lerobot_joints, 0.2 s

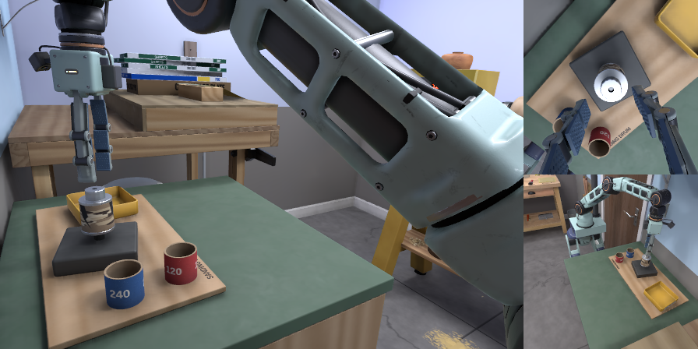R joints -25 48 -20 43 15 91 130, 636 189 187, -1 0 -100, 88 -48 0, 60. Torso joints 299. Base. Camera 13 257 347, 80 -53 -28, -54 -84 5
{"j1.pos": -25.0, "j2.pos": 48.0, "j3.pos": -20.0, "j4.pos": 43.1, "j5.pos": 14.5, "j6.pos": 91.0, "j7.pos": 130.4, "grip.pos": 44, "t1.pos": 298.8, "forward.pos": 0.0, "left.pos": 0.0, "turn_left.pos": 0.0}

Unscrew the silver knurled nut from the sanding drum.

{"j1.pos": -25.0, "j2.pos": 47.7, "j3.pos": -19.9, "j4.pos": 43.6, "j5.pos": 14.6, "j6.pos": 90.6, "j7.pos": 130.2, "grip.pos": 44, "t1.pos": 298.8, "forward.pos": 0.1, "left.pos": 0.1, "turn_left.pos": 0.0}
